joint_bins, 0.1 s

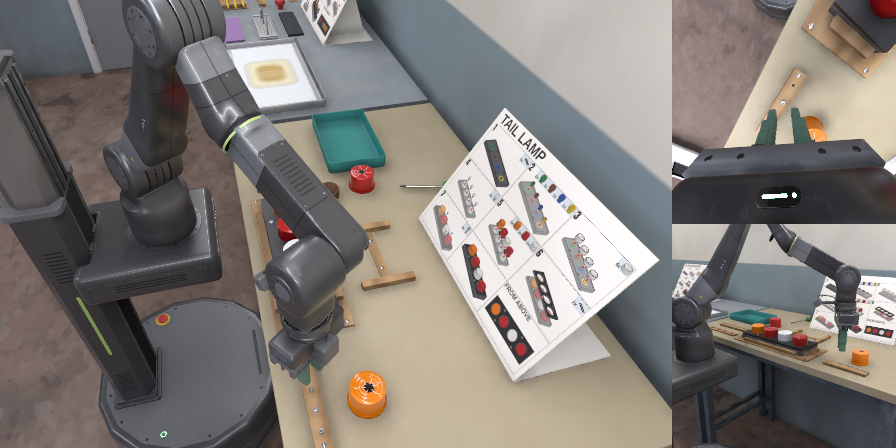R joints 58 43 75 0 62 -5, 297 -501 79, 0 1 -100, 80 59 1, 20. Torso joints 446. Base. Camera 236 -891 760, 18 70 -69, 97 -25 0

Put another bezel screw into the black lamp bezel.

128 129 128 129 127 126 47 128 128 128 128
